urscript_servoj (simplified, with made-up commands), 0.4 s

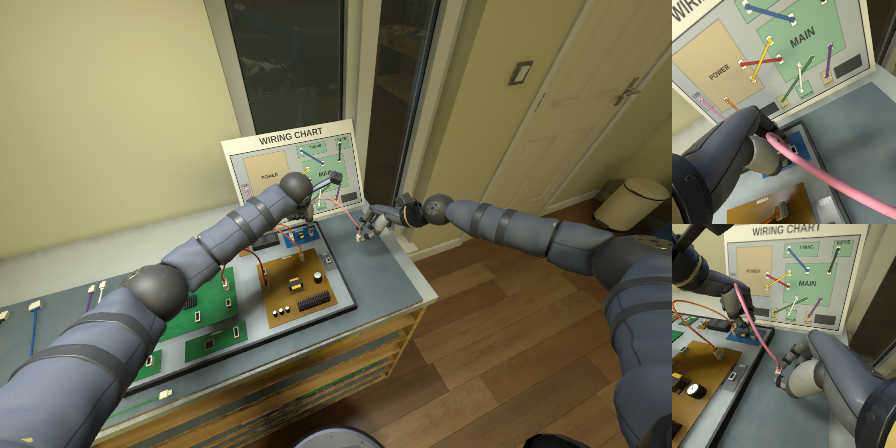R joints 68 48 -89 84 111 -26 11, 599 -133 93, -17 62 -76, 96 27 0, 1, tips 15 36 124, 16 60 126, 6 45 66, -10 42 59, -22 40 54. L joints 61 8 -63 68 30 -79 73, 663 11 87, -7 -18 -98, -94 -32 13, 2, tips 13 -34 124, 16 -57 126, 7 -45 63, -10 -43 56, -22 -42 50. Torso joints 793. Base. Camera 131 -9 626, 70 -8 -71, -11 -99 0
right: servoj([1.1884, 0.8406, -1.5539, 1.4636, 1.9381, -0.4604, 0.2005])
right: rq_move(251)
right: set_thumb([0.015, 0.036, 0.124])
right: set_index([0.016, 0.060, 0.126])
right: set_middle([0.006, 0.045, 0.066])
right: set_ring([-0.010, 0.042, 0.059])
right: set_little([-0.022, 0.040, 0.054])
left: servoj([1.0648, 0.1434, -1.0987, 1.1791, 0.5162, -1.3850, 1.2700])
left: rq_move(250)
left: set_thumb([0.013, -0.034, 0.124])
left: set_index([0.016, -0.057, 0.126])
left: set_middle([0.007, -0.045, 0.063])
left: set_ring([-0.010, -0.043, 0.056])
left: set_little([-0.022, -0.042, 0.050])
set_torso([0.793])
set_base([0.000, 0.000, 0.0000])

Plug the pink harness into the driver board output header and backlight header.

right: servoj([1.1890, 0.8401, -1.5548, 1.4639, 1.9370, -0.4600, 0.2019])
right: rq_move(255)
right: set_thumb([0.015, 0.041, 0.122])
right: set_index([0.017, 0.054, 0.124])
right: set_little([-0.021, 0.040, 0.054])
left: servoj([1.0554, 0.1140, -1.1247, 1.1440, 0.4553, -1.3909, 1.3247])
left: rq_move(255)
left: set_thumb([0.016, -0.046, 0.120])
left: set_index([0.018, -0.044, 0.121])
left: set_ring([-0.010, -0.043, 0.055])
left: set_little([-0.021, -0.042, 0.050])
set_base([0.000, 0.000, -0.0002])
